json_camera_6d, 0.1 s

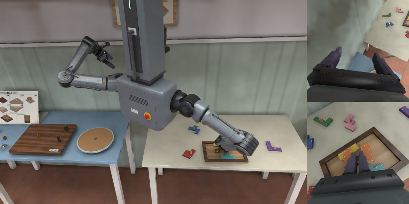R 519 305 1750, 39 24 89, 87 22 -44, 13. L -310 -298 1820, 56 40 73, 27 74 -62, 94. Base. Camera 1333, -6 -83 -55
{"right": {"position": [0.519, 0.305, 1.750], "rotation": [0.299, -0.946, 0.121, 0.873, 0.220, -0.436], "gripper": 0.013}, "left": {"position": [-0.310, -0.298, 1.820], "rotation": [0.784, -0.543, -0.301, 0.273, 0.737, -0.618], "gripper": 0.094}, "base": [0.000, 0.000, 0.000]}

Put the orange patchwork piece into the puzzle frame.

{"right": {"position": [0.494, 0.313, 1.740], "rotation": [0.205, -0.966, 0.161, 0.934, 0.144, -0.326], "gripper": 0.000}, "left": {"position": [-0.310, -0.298, 1.820], "rotation": [0.784, -0.543, -0.301, 0.273, 0.738, -0.618], "gripper": 0.094}, "base": [0.000, 0.000, 0.000]}
